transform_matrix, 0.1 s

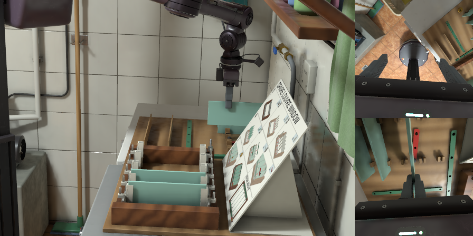R 519 -406 145, 0 0 -100, -71 -71 0, 4. L 482 36 478, 0 0 -100, 0 -100 0, 110. Base. Camera -783 -1547 669, 65 69 -32, 73 -68 4
right matrix: 0.709 -0.705 0.003 0.519 -0.705 -0.709 -0.001 -0.406 0.002 -0.002 -1.000 0.145; gripper: 0.004
left matrix: 1.000 -0.001 -0.003 0.482 -0.001 -1.000 0.002 0.036 -0.003 -0.002 -1.000 0.478; gripper: 0.110
base: 0.000 0.000 0.000

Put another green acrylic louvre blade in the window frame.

right matrix: 0.709 -0.705 0.002 0.463 -0.705 -0.709 0.001 -0.401 0.001 -0.002 -1.000 0.167; gripper: 0.000
left matrix: 1.000 0.000 -0.003 0.482 0.000 -1.000 0.002 0.036 -0.003 -0.002 -1.000 0.479
